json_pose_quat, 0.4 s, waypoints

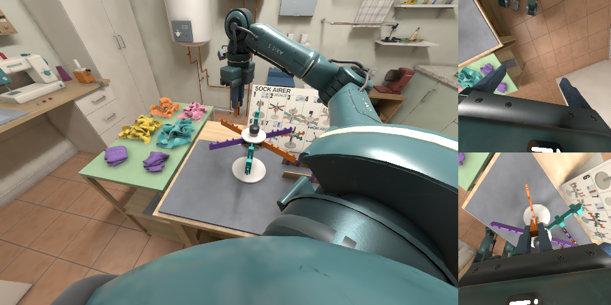R 441 -406 299, -1 -1 -100, 12 -99 1, 15. L 388 229 505, 0 0 -100, 0 100 0, 110. Base. Head -42 44. Camera 92 -54 543, 53 -48 -69, -67 -74 0
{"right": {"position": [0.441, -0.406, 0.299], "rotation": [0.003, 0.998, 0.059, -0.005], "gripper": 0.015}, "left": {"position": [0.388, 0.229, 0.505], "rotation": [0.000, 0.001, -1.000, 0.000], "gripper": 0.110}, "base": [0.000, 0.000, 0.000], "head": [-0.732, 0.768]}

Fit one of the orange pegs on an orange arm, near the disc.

{"right": {"position": [0.447, -0.403, 0.268], "rotation": [0.002, 0.999, 0.052, 0.000], "gripper": 0.000}, "left": {"position": [0.387, 0.228, 0.506], "rotation": [0.000, 0.000, -1.000, 0.000]}, "head": [-0.729, 0.767]}
